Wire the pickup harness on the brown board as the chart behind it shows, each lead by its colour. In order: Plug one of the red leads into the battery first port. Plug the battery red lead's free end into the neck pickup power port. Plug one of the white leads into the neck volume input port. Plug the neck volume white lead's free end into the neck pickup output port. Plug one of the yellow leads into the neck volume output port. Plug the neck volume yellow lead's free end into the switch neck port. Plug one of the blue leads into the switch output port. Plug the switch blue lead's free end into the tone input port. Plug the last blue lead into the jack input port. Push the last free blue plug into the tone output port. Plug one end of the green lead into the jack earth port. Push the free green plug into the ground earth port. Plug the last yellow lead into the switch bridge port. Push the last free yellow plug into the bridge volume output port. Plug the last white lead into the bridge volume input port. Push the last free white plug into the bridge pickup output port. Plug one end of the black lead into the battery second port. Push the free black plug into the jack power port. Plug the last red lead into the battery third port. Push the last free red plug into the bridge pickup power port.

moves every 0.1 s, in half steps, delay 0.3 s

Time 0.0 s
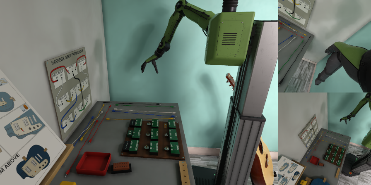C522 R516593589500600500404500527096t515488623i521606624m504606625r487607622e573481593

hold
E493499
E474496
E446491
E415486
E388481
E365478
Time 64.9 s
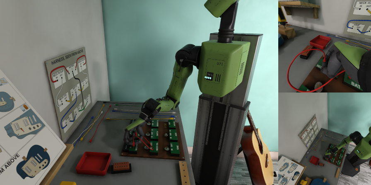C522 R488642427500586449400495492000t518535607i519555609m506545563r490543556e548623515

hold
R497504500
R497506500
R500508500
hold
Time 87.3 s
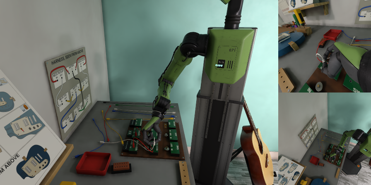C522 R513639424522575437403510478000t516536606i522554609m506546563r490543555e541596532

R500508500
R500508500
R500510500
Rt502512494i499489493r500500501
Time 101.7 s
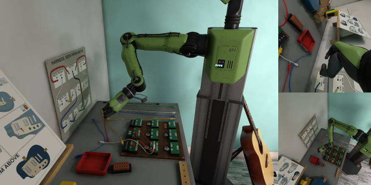C522 R456607441432570521466496406010t517529607i518565608m506543574r490540566e483528511

R502524499e497518493
R500540500e498528490
R500550500e494520474
R500554500e492516464
R502550499e496532484
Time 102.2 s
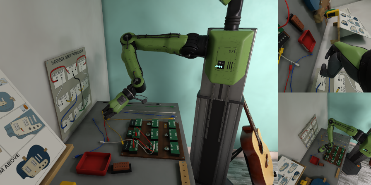C522 R456609441432570522466496406010t517529607i518565608m506543574r490540566e483530511

R502546499e500542500
R501546502e499540496
R501544502e502550510
R500530500e509574539
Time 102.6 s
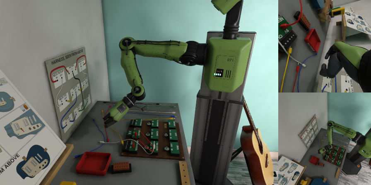C522 R456621441433571522465497406010t517529607i518565608m506543574r490540566e482536506

R500514500e508550531
Re503512507
hold
R501498497
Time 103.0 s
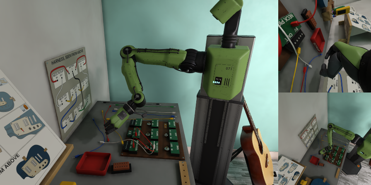C522 R456629441433571522465496406010t517529607i518565608m506543574r490540566e482548510

hold
R498502501
R490514502499498496500
R477530501499494492500
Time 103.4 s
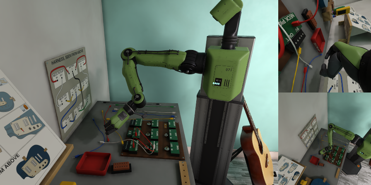C522 R456630441432570522466496406010t517529607i518565608m506543574r490540566e483550511

R469540504498492490500
R465544505496492489500
R468546506494490490500
R471544508494490491500
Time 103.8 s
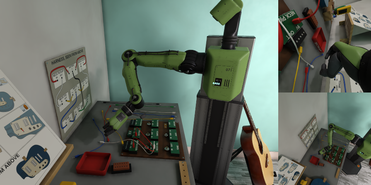C522 R453633441434573520468496405010t517529607i518565608m506543574r490540566e484553514

R476542510494490491500
R480540510494492490500
R488532507492494490500
R493524505492496490500
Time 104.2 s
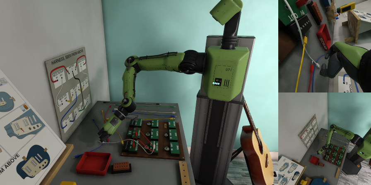C522 R446643443439578513474495404010t517529607i518565608m506543574r490540566e488564521

R497516503493498494500
R498512501497498499500
R498510501
hold
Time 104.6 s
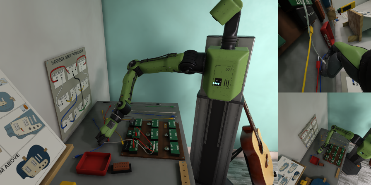C522 R444651445445583505479491403010t517529606i518565608m506543574r490540566e491571525

R496508500t502500501
Rt503500502
R496508500498500501500
Rt504499503
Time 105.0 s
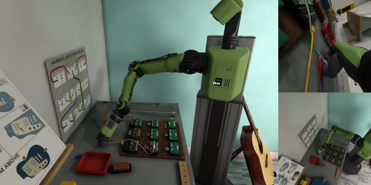C522 R444651445445583503479490403009t516530605i518565608m506543574r490540566e492572525

R496508502
hold
Rt505499503
hold
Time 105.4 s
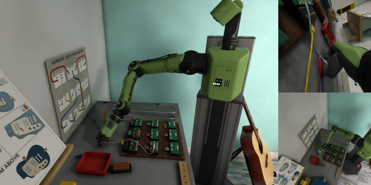C522 R444651445445583503479490403009t516530605i518565608m506543574r490540566e491571525

R496508500
R496506500t504499502i501497500
R496506500t502499501i501495500
Rt501500500i500495500
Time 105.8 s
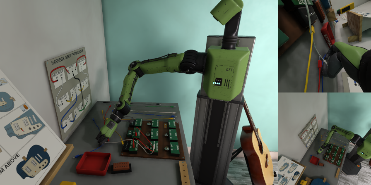C522 R444651445445583503480490403009t516530606i518565608m506543574r490540566e492572525

Ri500495500
R497506499i500495500
Rt501499501i501495500
Ri501495500
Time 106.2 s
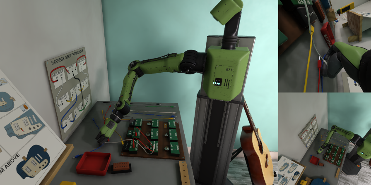C522 R444651445445583503480490403007t516530606i518561608m506543574r490540566e491571525

Ri500495500
Ri500495500
Ri500495499
Ri501495499
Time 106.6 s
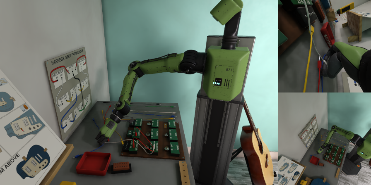C522 R444651444445583503480490403005t516529606i519555608m506543574r490540566e492572525

Ri500497499
Rt501502500i500498499r500500499
Rt502505499i501496498m500500498r500500497
Rt502506499i501495497m501500497
